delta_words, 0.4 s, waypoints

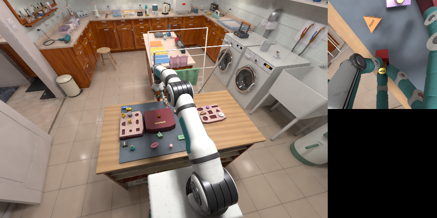R -43 722 769, 0 100 1, -97 0 -24, 9, tips 0 -12 146, 91 -29 144, 7 10 147, -7 10 146, -96 -31 143. Base. Camera 839, 0 76 65, 100 0 0

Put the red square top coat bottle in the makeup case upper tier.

R left 46 up 38 near 91 ccw 7 close 9t500515491i499500500m491489492r508489492l504502502
